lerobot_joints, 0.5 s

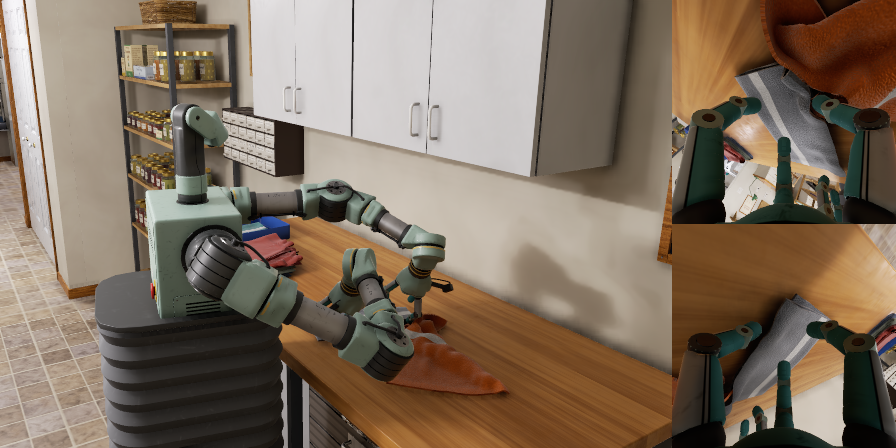R joints 58 17 -68 114 -141 95 145, 394 86 60, -2 53 -85, -5 85 53, 59, tips 0 -37 147, 32 19 147, -32 18 147. L joints 94 -2 -119 56 -125 116 -71, 588 107 71, -3 51 -86, 5 -86 -51, 64, tips 0 44 146, 33 -19 147, -33 -19 147. Torso joints 480. Base. Camera -119 -1343 765, 32 91 -28, 94 -33 1
{"right_j1.pos": 57.7, "right_j2.pos": 17.3, "right_j3.pos": -68.1, "right_j4.pos": 114.2, "right_j5.pos": -140.7, "right_j6.pos": 95.0, "right_j7.pos": 144.5, "right_grip.pos": 41, "right_thumb_x.pos": 0.0, "right_thumb_y.pos": -37.4, "right_thumb_z.pos": 146.9, "right_index_x.pos": 32.3, "right_index_y.pos": 18.9, "right_index_z.pos": 146.9, "right_middle_x.pos": -32.0, "right_middle_y.pos": 18.5, "right_middle_z.pos": 146.6, "left_j1.pos": 94.1, "left_j2.pos": -1.7, "left_j3.pos": -118.7, "left_j4.pos": 55.6, "left_j5.pos": -125.2, "left_j6.pos": 116.2, "left_j7.pos": -70.6, "left_grip.pos": 45, "left_thumb_x.pos": 0.0, "left_thumb_y.pos": 44.2, "left_thumb_z.pos": 146.3, "left_index_x.pos": 32.7, "left_index_y.pos": -18.7, "left_index_z.pos": 146.6, "left_middle_x.pos": -32.7, "left_middle_y.pos": -18.6, "left_middle_z.pos": 146.8, "t1.pos": 480.2, "forward.pos": 0.0, "left.pos": 0.0, "turn_left.pos": 0.0}

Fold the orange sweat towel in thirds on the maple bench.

{"right_j1.pos": 72.8, "right_j2.pos": 16.9, "right_j3.pos": -71.5, "right_j4.pos": 118.1, "right_j5.pos": -136.4, "right_j6.pos": 111.3, "right_j7.pos": 146.7, "right_grip.pos": 41, "right_thumb_x.pos": 0.0, "right_thumb_y.pos": -37.1, "right_thumb_z.pos": 146.9, "right_index_x.pos": 32.5, "right_index_y.pos": 19.1, "right_index_z.pos": 146.9, "right_middle_x.pos": -32.2, "right_middle_y.pos": 18.5, "right_middle_z.pos": 146.6, "left_j1.pos": 99.2, "left_j2.pos": 6.8, "left_j3.pos": -109.1, "left_j4.pos": 64.5, "left_j5.pos": -122.0, "left_j6.pos": 115.2, "left_j7.pos": -68.8, "left_grip.pos": 42, "left_thumb_x.pos": 0.0, "left_thumb_y.pos": 38.2, "left_thumb_z.pos": 146.3, "left_index_x.pos": 33.0, "left_index_y.pos": -18.8, "left_index_z.pos": 146.5, "left_middle_x.pos": -33.1, "left_middle_y.pos": -18.7, "left_middle_z.pos": 146.8, "t1.pos": 480.3, "forward.pos": 0.0, "left.pos": 0.0, "turn_left.pos": 0.0}
